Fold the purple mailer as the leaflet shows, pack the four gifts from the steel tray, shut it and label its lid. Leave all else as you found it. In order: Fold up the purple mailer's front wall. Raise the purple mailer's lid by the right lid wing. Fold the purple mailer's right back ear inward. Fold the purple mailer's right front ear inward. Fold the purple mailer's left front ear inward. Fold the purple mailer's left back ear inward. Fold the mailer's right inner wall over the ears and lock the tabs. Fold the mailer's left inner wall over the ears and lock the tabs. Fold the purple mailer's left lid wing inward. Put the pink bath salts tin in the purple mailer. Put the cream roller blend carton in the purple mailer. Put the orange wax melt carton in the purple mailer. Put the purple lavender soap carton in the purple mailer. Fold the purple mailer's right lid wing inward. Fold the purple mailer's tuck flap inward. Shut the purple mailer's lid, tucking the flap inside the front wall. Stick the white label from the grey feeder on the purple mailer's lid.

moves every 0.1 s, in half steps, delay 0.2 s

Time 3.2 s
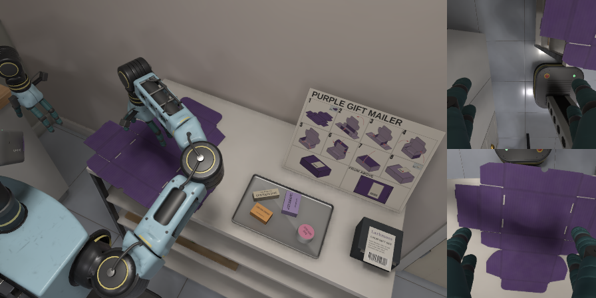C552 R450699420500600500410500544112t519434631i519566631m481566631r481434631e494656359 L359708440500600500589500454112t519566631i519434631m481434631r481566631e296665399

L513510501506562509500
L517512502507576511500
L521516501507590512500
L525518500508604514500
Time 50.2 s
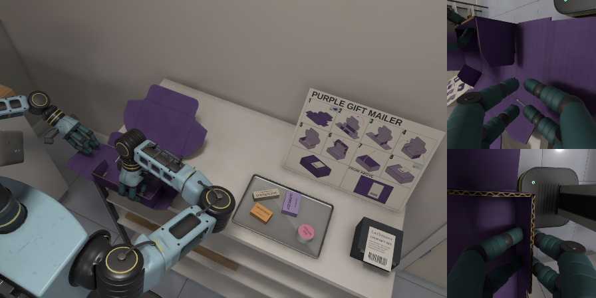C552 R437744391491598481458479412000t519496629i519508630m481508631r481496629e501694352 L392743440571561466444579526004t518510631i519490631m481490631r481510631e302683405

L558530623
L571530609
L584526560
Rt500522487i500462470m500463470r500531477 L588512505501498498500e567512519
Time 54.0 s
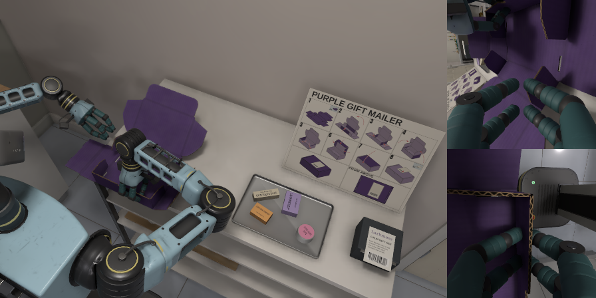C552 R437744391491598481458479412000t519495630i519508630m481508630r481495629e501694353 L409727442575556465449583524004t518510631i519490631m481490631r481510631e310688411

R501500489 L555490465
L540508473
R500498494 L520526482
L500528477
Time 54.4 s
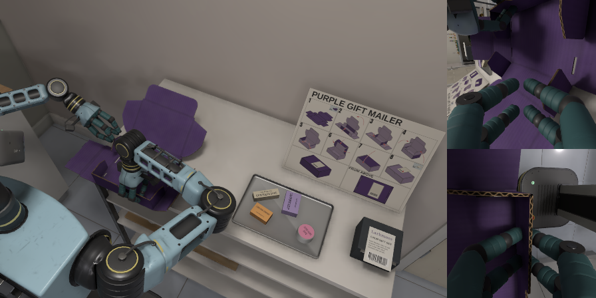C552 R437744390491598481458479412000t519495630i519508630m481508630r481495629e502695352 L416726438574556464449583524004t518510631i519490631m481490631r481510631e312688413

L487520468
L483512459
L482510455
L482514455r500503502
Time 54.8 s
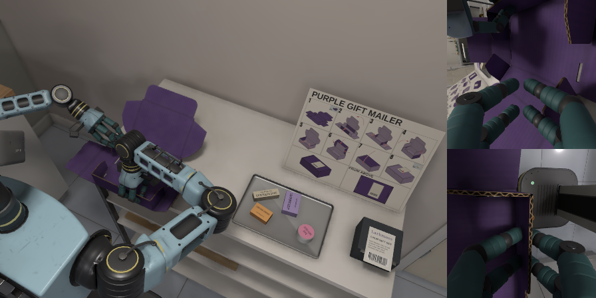C552 R437744389491598481458479412000t519495630i519508630m481508630r481495629e502695352 L418730434575556464449583524004t518510631i519490631m481490631r481509630e312689413

L480516458
L480522458r500505503
L483524461
L488524470r500506502
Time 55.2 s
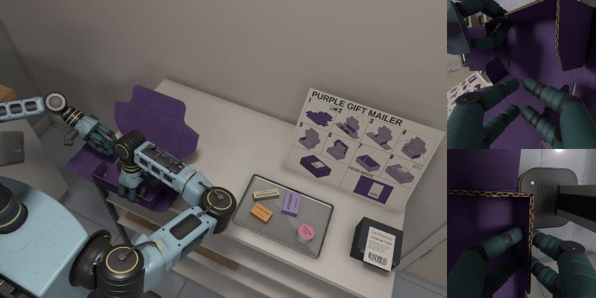C552 R437744389491598481458479412000t519495630i519508630m481508630r481495629e502695352 L414732427575556465449583524004t518510631i519490631m481490631r481507630e307688409

Rt500517490i500470479m500470480r500525484 L493520481r500507502
Rt500506498i500489495m500489495r500509496 L497514490r500508502
Rt500499500i500501500m500501500r500499500
Rt500497500i500503500m500503500r500497500 Lr500509503
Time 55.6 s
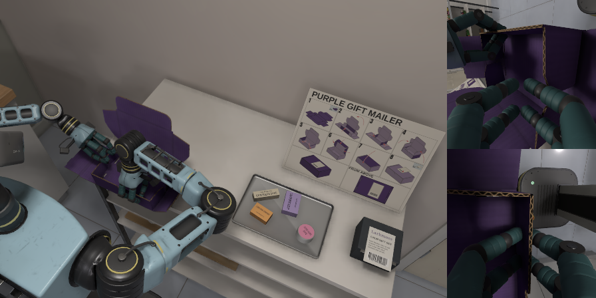C552 R437744389491598481458479412000t519495630i519508630m481508630r481495630e502695352 L412735422575556465449583525004t518510631i519490631m481490631r481507630e304688407

Rt500495500i500504500m500504500r500495500 Lt500503501r500510503
Rt500485500i500512499m500513499r500486500 Lr500511503
Ri500511500m500511500r500486501 Lt501504501
Rt500491501i500507500m500507500r500490501 Lr500511503
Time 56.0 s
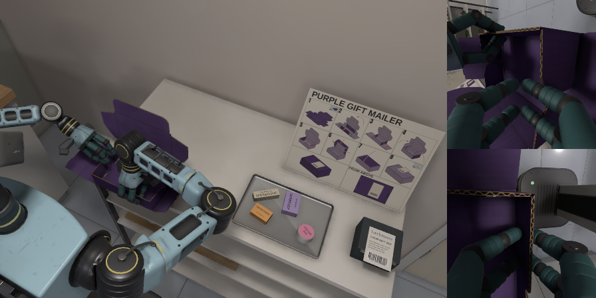C552 R437744389491598481458479412004t519492630i519512631m481511631r481492630e502695352 L412735422575556465449583525001t518507630i519490631m481490631r481507630e304688407

Rr500496501 Lt501505501r500511504
Lr500512504
Lt500506502
hold
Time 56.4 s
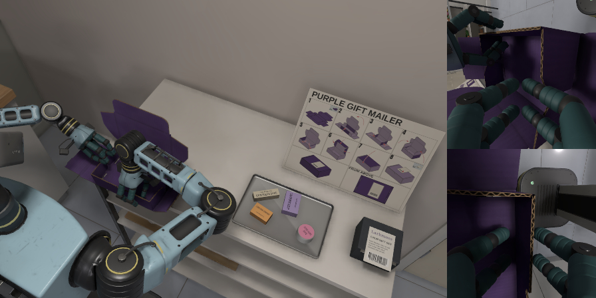C552 R437744389491598481458479412026t519479631i519521631m481521631r481479631e502695352 L412735422575557465449582525002t519508630i519490631m481490631r481508630e304688407

R500498500 Lr500512503
R503484503 Lt501506502
R504464507
R507438511 Lr500512503
R509422510499502502500
R523424494496514507500 Lt500506502r500512503
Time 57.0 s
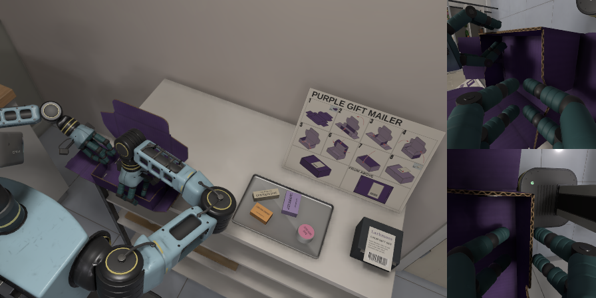C552 R437741390491598481458479412026t519479631i519521631m481521631r481479631e502694352 L412735422574557465449582525003t519509631i519490631m481490631r481509631e304688407

R538434471495526512500
R549446452494538516500
R555450444493542519500e565490418 Lt500506502r500513503
R555454442491544521500e564488408
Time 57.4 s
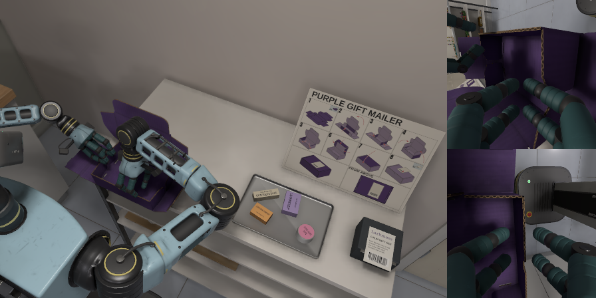C552 R440729389487597481453477415026t519479631i519521631m481521631r481479631e505690351 L411735422575557465449582525004t519510631i519490631m481490631r481509631e304688407

R555456442491544521500 L501510498t501506502
R558464447491544521500
R562472452491542519500
R568482459491542519500
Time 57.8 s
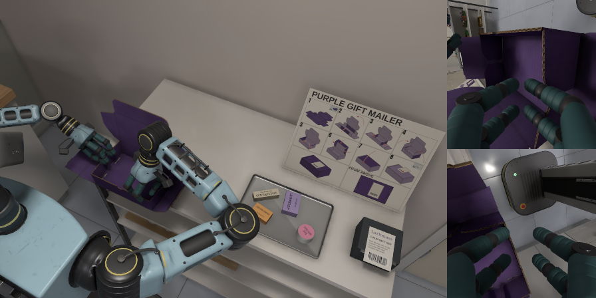C552 R449721380471594483437468429026t519479631i519521631m481521631r481479631e516688336 L412735422574557465449582525004t518510631i519490631m481490631r481510631e304688407

R571492464491544519500 Lr500512504
R577500469491544521500
R578506473491544521500 Lt501505502
R580508474491544519500
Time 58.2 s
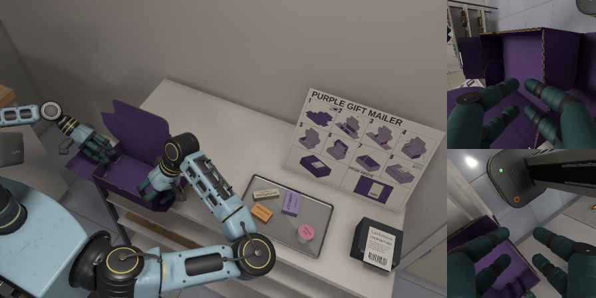C552 R459717373457590488426457448026t519479631i519521631m481521631r481479631e522686317 L412735422574557465449582525004t518510631i519490631m481490631r481510631e304688407

R578508475493542519500
R575510480493542519500
R570512483493542519500 Lr500512503
R561520496493544519500
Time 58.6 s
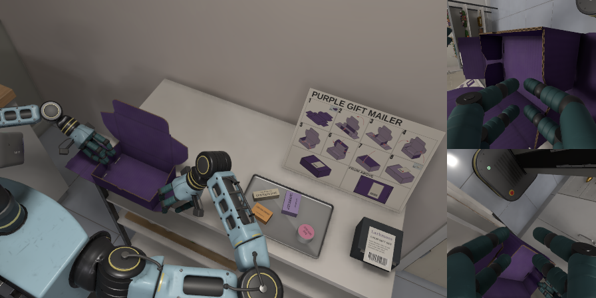C552 R472718369445583496421446470026t519479631i519521631m481521631r481479631e524683298 L412735422574557465449582525004t519510631i519490631m481490631r481510632e304688407

R550530507493544519500
R535542524493544519500
R526550536493544519500 Lr500511502
R517556547493544519500
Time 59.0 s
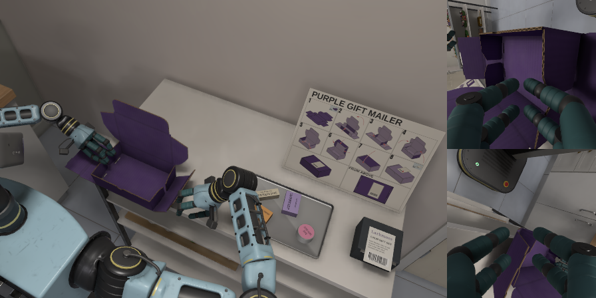C552 R482721367436576508423436492026t519479631i519521631m481521631r481479631e522678287 L412735422574557465449582525004t519510631i519490631m481490631r481510632e304688407

R512560551493544519500
R508560554493544519500 Lt500506502
R508558552494542518500
R504542538495530512500
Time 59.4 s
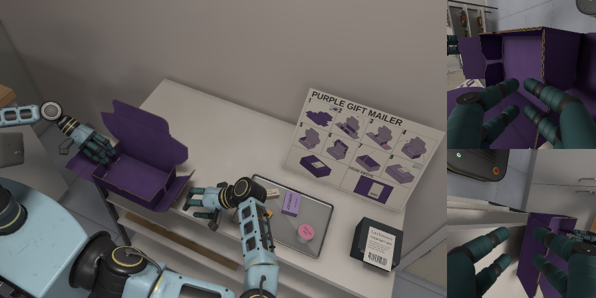C552 R486730374431569522432428513026t519479631i519521631m481521631r481479631e522681287 L412735422574557465449582525004t519510631i519490631m481490631r481510631e304688407

Lt501506502
hold
hold
hold
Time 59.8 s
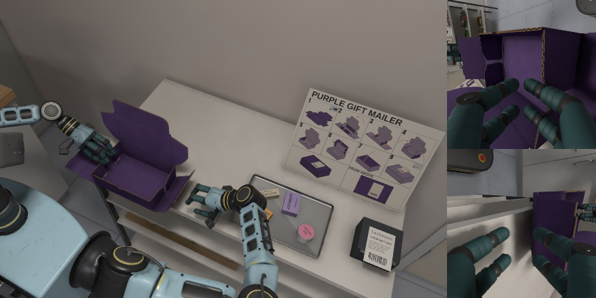C552 R487737382431564532442424527026t519479631i519521631m481521631r481479631e522684290 L412735422574557465449582525004t518510631i519490631m481490631r481510631e304688407

Lr500512504
hold
Lt501507501
R499498502
Lr500511503
hold
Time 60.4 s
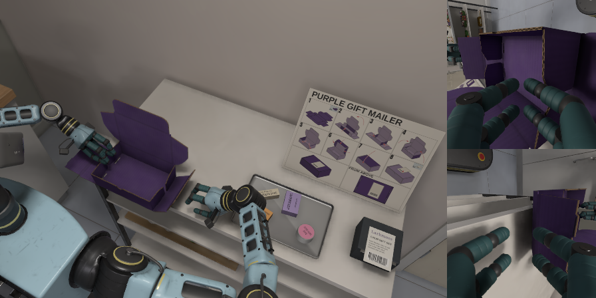C552 R487737382431565533442424528026t519479631i519521631m481521631r481479631e522684290 L412735422574557465449582525004t519510631i519490631m481490631r481510631e304688407

R498500501
Lt500506502
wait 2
R476518525
R454532545502502501500e503528541 L499510498t501506503
R439516552
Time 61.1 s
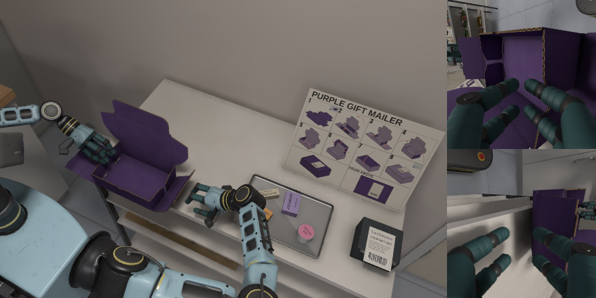C552 R487737382431565533442424528026t519479631i519521631m481521631r481479631e522684290 L412735422574557465449582525004t518510631i519490631m481490631r481510631e304688407

R439486543 L499510496
R438466533
R437464529 L498510494r500510502
R437472529500500500500
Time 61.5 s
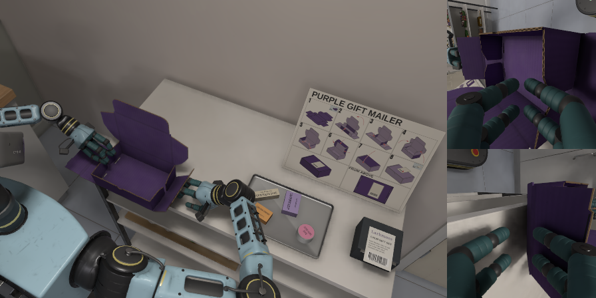C552 R479740389431564534442423528026t519479631i519521631m481521631r481479631e522688296 L412735422574557465449582525005t518510632i519490631m481490631r481510631e304688407

R436480530499500498500 Lt501506501
R432492531496500493500
R432504531492500486500
R447510525486500473500
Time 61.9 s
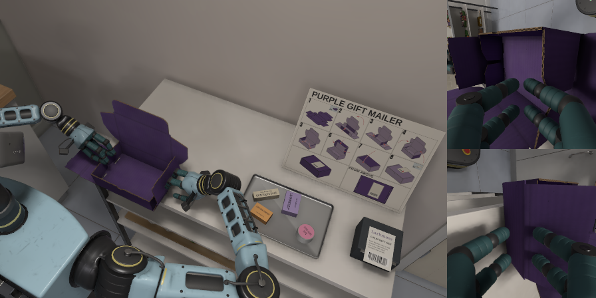C552 R469735394431564533442423528026t519479631i519521631m481521631r481479631e523690302 L412735422574557465449582525004t519510631i519490631m481490631r481511631e304688407

R465510516484500463500 Lr500508502
R480510510480500456500m500502501
R487510506479500454500e491484573 Lt501508502
R489514505477500452500m500503502e488480578 Lr500507503
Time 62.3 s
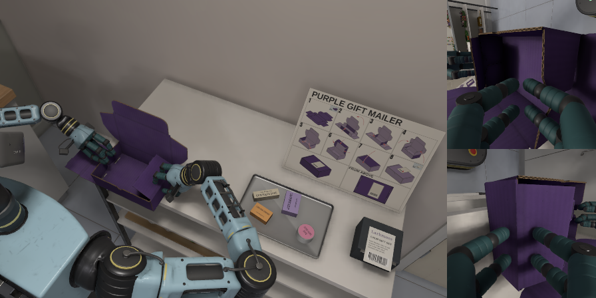C552 R460736399440574529433433532026t519479631i519521631m481519630r481479631e522692312 L412735421574557465449582525003t519509631i519490631m481490631r481511631e304688407

R491518505477500452500e481486582 Lt501508503
R491522505477500452500e473490586
R490524503477500452500i500500501e469490585 Lr500506502
R492528502479500452500 Lt500508503
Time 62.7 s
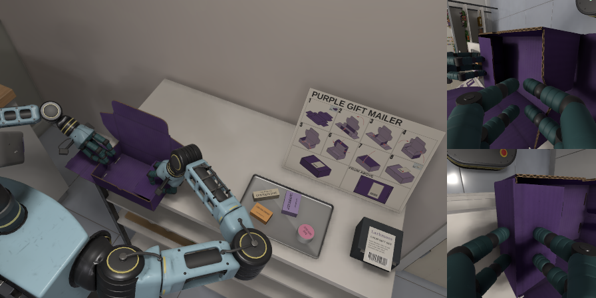C552 R458738399461590519419457539026t519479631i519521631m481522631r481479631e520689324 L411735422574557465449582525003t519509630i519490631m481490631r481511632e304688407

R494532502479500452500t500505499i500494499m500491498r500508498
R498532501479500454500t500507498i500491497m500489496r500510497 Lt501509502r500506501
R500526500481500460500i500491497m500490497 Lt501509502r500505501
R501520498486500473500t500506498i500493498r500509497
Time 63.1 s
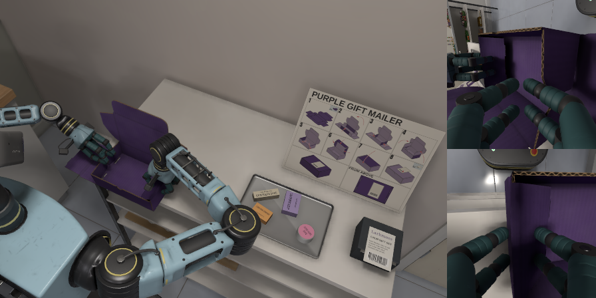C552 R457742400486599507411484543026t519479631i519521631m481522632r481479631e515688338 L411735422574557465449582525003t518509631i519490631m481490631r481511632e304688407

R503514497t500505498m500495499r500509497
R507510494501500502500t500506498i500495498m500494498r500511496 Lr500505501
R509508494506500513500i500493498m500493498r500512496
R511506493508500521500t500507498i500492498m500492498r500513496 Lt501510503
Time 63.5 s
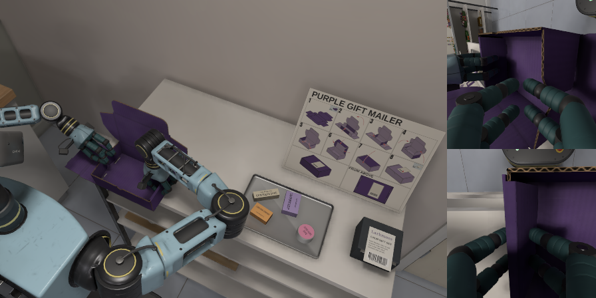C552 R458744400504600499410504543017t519483630i519515629m481515630r481483630e509687346 L411735422574557465449582525003t519509631i519490631m481490631r481511632e304688407

R512506493508500523500t500507498i500490497m500490497 Lr500504501
R511506493507500519500t500507497i500488495m500487495r500513495
Rt500507498i500485495m500485495r500513495
R503508497497500495500t500507498i500484494m500484494r500514495
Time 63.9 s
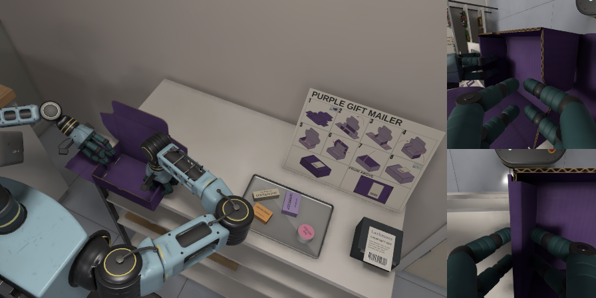C552 R459744399495600503410494543016t519485629i519516629m481516630r481485629e513688341 L411735422574557465449582525004t519509631i519490631m481490631r481511631e304688407

R501508498488500478500t500507497i500483493m500482493r500514494
R499508498487500476500t500508497i500481492m500481492r500515494
R501508498t500509496i500480491m500480491r500517492 L501510496
Rt500511496i500480491m500480491r500519491 Lt501510503r500504502
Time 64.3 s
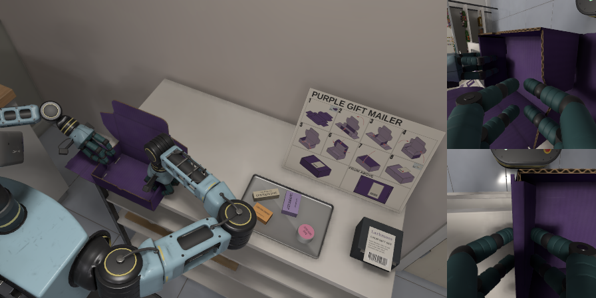C552 R459744399495600503410494543015t519486629i519516630m481516630r481486629e513688341 L411735422574557465449582525004t519510631i519490631m481490631r481511631e304688407

Rt500512495i500480491m500480491r500521490
Ri500479490m500479490r500522489
Rt500513495i500478490m500478490r500523489
R505504497499500504500t500514494i500477489m500477489r500524488
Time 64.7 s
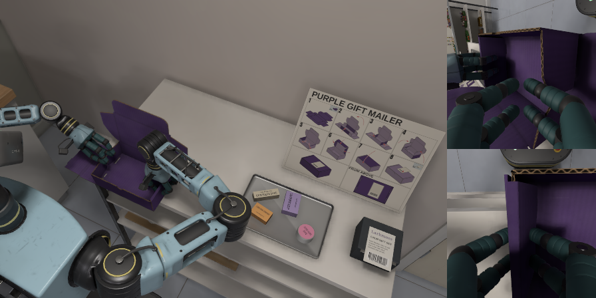C552 R459744399501600500410501544014t519485629i519515629m481515629r481485630e511687344 L411735422574557465449582525004t519510631i519490631m481490631r481510631e304688407

R503498497504500514500t500515493i500476488m500476488r500525487
R503494497508500523500t500516493i500475487m500475488r500526486
R503492497514500527500t500516492i500475487m500475487r500527485
R503492495514500527500 Lt500509502
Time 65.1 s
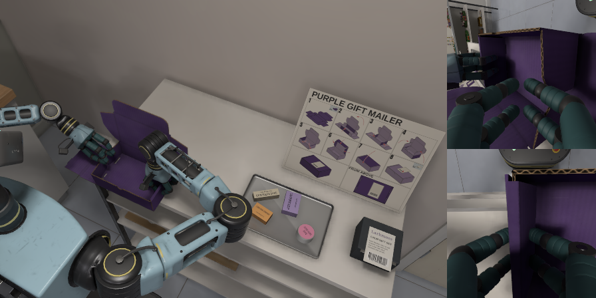C552 R459744399499600501410499544013t519485629i519514629m481514629r481485630e511688343 L411735422574557465449582525004t519510631i519490631m481490631r481510631e304688407

R503496495510498522500t500514494m500480489r500524486
R505498497t500514494i500478487m500478488r500525485 Lr500507502
Rt500514493i500477485m500477486 Lt501508502
R501500498497500495500t500514493i500475484m500475485r500526484
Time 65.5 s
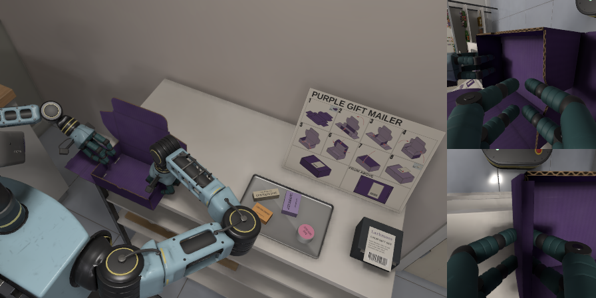C552 R459743399485598508412482543004t519489627i519509627m481510628r481490628e516689335 L412735422574557465449582525005t518511631i519490631m481490631r481508631e304688407

R499502498492500486500i500473482m500474483r500527483e490488525 Lt501507502r500508502
R498504499489500476500t500515492i500473481m500473482
R496508499486500471500
R496506501486500473500 Lr500509502
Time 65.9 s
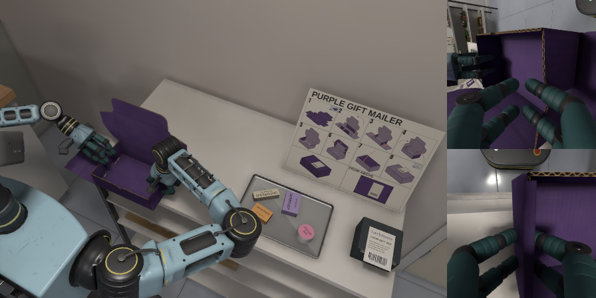C552 R459744399485599507411484543004t519490627i519510628m481510628r481490627e516689336 L411735422574557465449582525005t518511631i519490631m481490631r481508631e304688407

R498504501491500482500m500474483r500528482 Lt501506502
hold
Lr500510503
Ri500475484m500475485r500529481 Lt501505502
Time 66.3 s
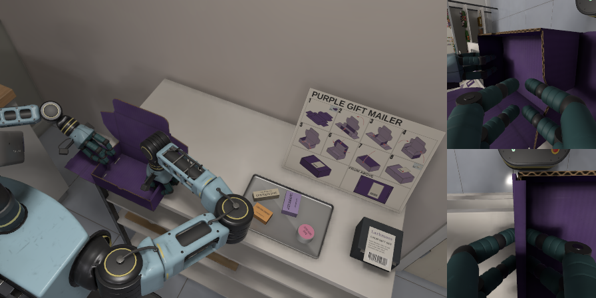C552 R459745399500600500410500544003t519489628i519508627m481509627r481490628e511687343 L411735422574557465449582525005t518511631i519490631m481490631r481508630e304688407

hold
Lt501505501r500511503
hold
Lr500511504
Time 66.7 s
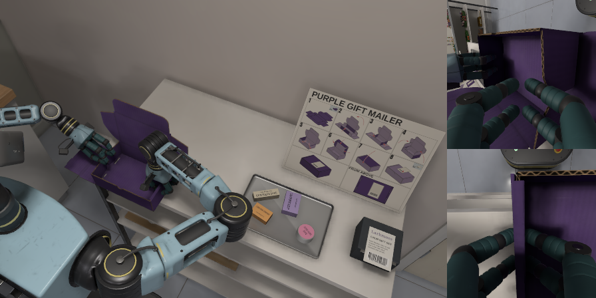C552 R459745399501600500410501544003t519489628i519508627m481509627r481490628e511687344 L411735422574557465449582525005t518511632i519490631m481490631r481509630e304688407

R501500498 Lr500511504
Lt501505502
Lr500511504
Lr500512503
hold
Lt501505501
R501502498499500498500t500513494i500480489m500481490r500523487
R499504498495500491500t500504498i500493497m500493497r500508496
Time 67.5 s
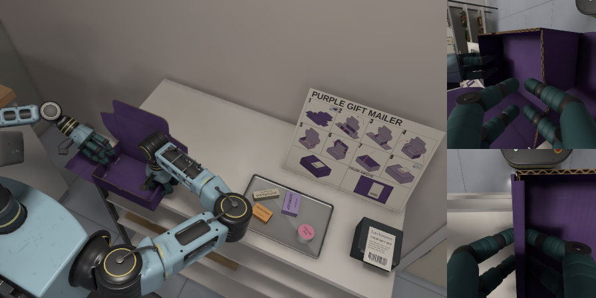C552 R459745399501600500410501544003t519489628i519509627m481509627r481490628e511687344 L411735422574557465449582525004t519510631i519490631m481490631r481509631e304688407

R499508498491500484500t500499500i500501500m500501500r500499500
R498508501491498484500t500498500i500502500m500502500r500498500 Lr500512503
R500508500
R500504500500500500500
